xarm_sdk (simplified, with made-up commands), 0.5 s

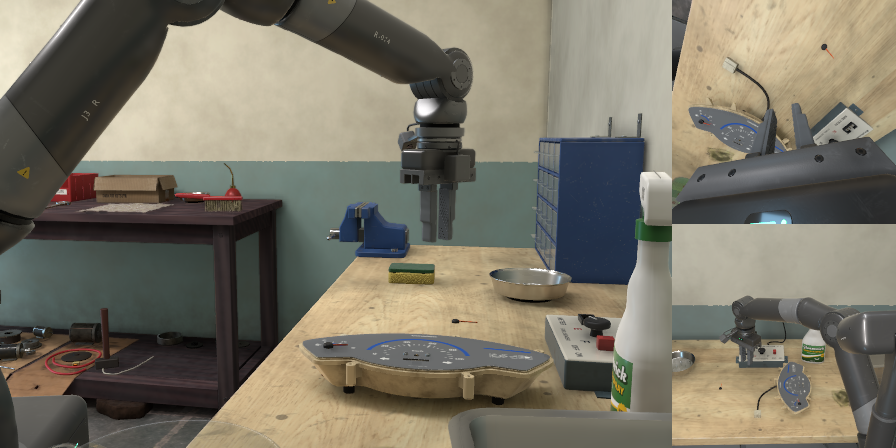R 635 252 167, 0 0 -100, 83 56 0, 24. Camera 412 -656 307, 8 99 -14, 100 -8 -1
arm.set_servo_cartesian([634.9, 251.9, 167.1, -179.9, -0.4, 124.4])
arm.set_gripper_position(183)

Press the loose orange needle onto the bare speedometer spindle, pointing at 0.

arm.set_servo_cartesian([677.8, 331.4, 92.8, -180.4, -0.2, 154.5])
